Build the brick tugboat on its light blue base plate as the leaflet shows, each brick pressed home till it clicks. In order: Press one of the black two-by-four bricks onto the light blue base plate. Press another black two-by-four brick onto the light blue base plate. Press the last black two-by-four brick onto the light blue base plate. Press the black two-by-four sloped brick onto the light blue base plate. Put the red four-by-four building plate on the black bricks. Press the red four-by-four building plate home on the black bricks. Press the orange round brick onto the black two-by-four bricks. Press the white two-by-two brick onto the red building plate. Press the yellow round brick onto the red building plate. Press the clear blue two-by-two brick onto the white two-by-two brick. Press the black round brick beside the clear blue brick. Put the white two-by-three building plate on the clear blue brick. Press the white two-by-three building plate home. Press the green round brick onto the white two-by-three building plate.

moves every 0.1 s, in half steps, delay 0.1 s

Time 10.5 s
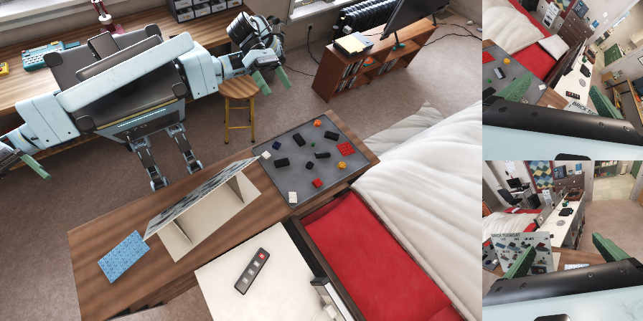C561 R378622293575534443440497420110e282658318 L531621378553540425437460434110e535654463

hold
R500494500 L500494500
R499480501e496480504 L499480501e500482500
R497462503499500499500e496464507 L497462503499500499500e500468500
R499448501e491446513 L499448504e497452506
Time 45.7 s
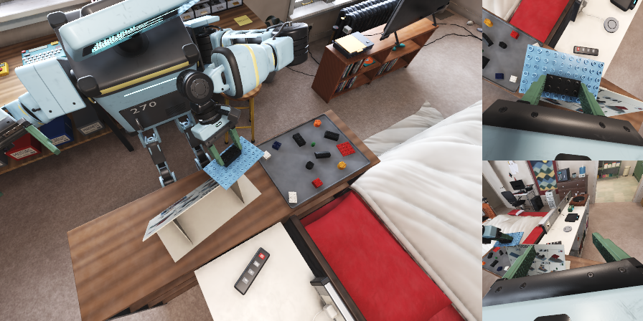C561 R395602300575534444441497419110e298636329 L495638330534587466430499428062e536596396

hold
hold
hold
hold
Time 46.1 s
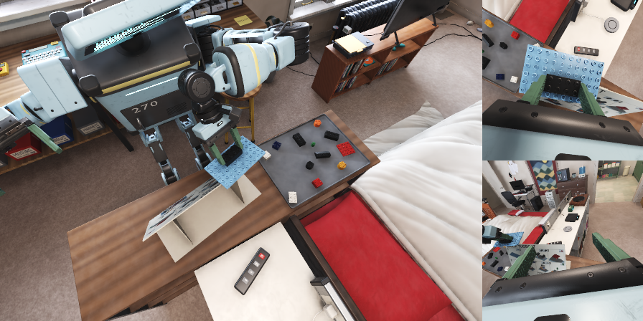C561 R395602300575534444441497419110e298636329 L494638330535587466430500428062e536596396

hold
hold
hold
L517498511
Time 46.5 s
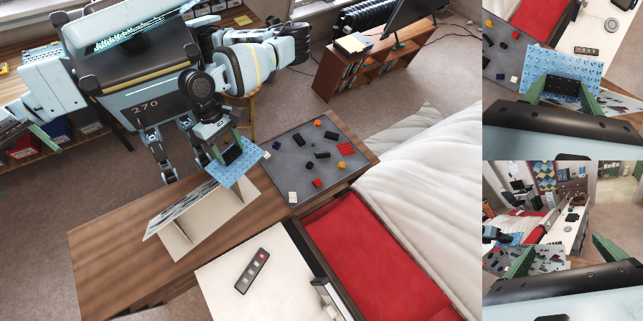C561 R395602300575534444441497419110e298636329 L495638330535587466430500428062e536596396

L539496523
L561496535500494500500
L575494542501488501500
L591492549501482501500
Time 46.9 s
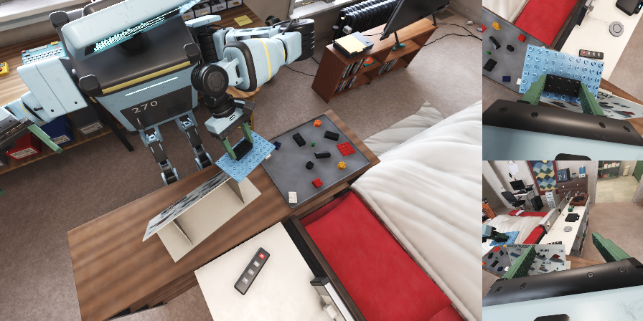C561 R395602300575534444441497419110e298636329 L507637337536588468434499425062e544599406

L603492557501476501500e538514582
L607492561501470501500e533512585
L611492562503468503500
L610500561503466503500
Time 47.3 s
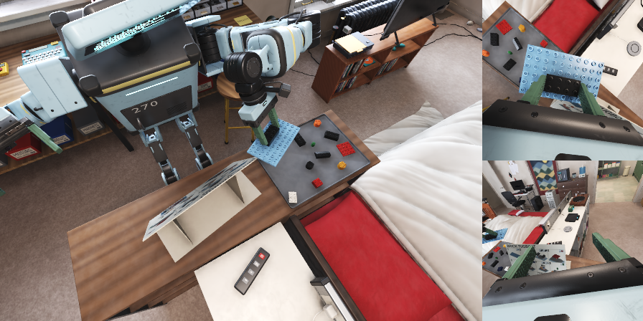C561 R395602300575534444441497419110e298636329 L530635350540589477451499413062e551603425

L607512558501464501500
L601536553501462501500
L590558548500464503500e512536555
L568586536500464503500e510536536
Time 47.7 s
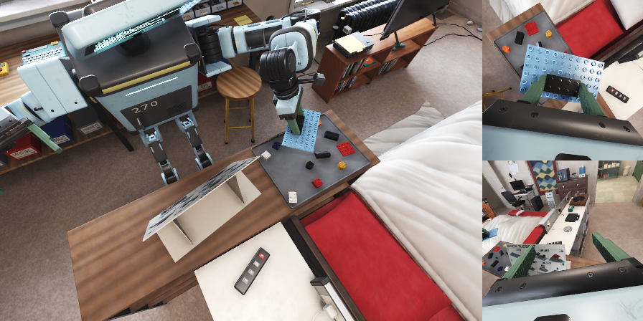C561 R395602300575534444441497419110e298636329 L550641361542590488473499404062e554609436

L545606522500464503500e508538515
L520616508501466501500e505534494
L506622500500468503500
L495618493499470501500
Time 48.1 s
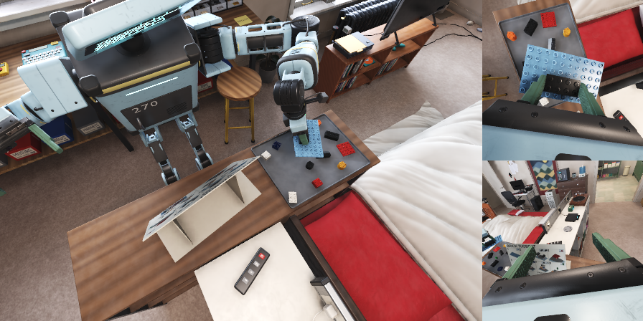C561 R395602300575534444441497419110e298635329 L559667365542591500503499400062e556618439

L490622493500472503500
L490618490500478503500
L491612492499484501500e497534465
L491598492
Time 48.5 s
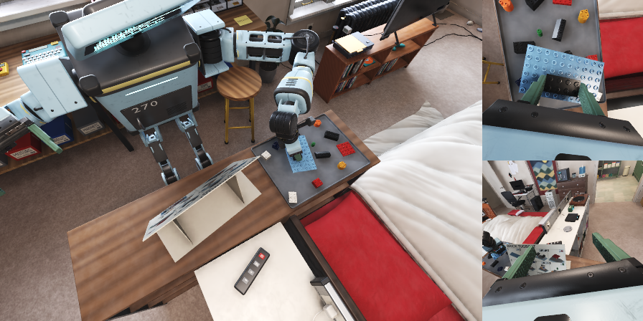C561 R395602300575535444441497419110e298636329 L557691363540592508519500402062e557625433

L493578493499498501500
L494560497
L496542499
L497522497
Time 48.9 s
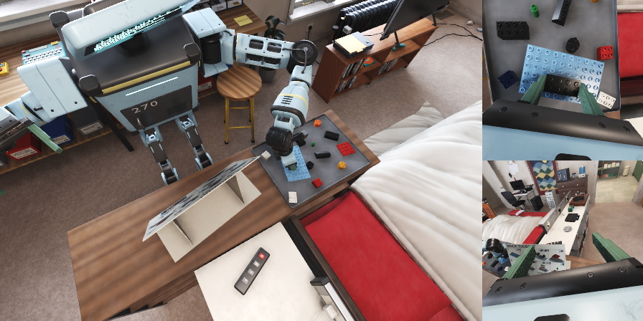C561 R395602300575534444441497419110e298635329 L556708362539592508521499402062e556633427

L499508499
L500502500
hold
hold
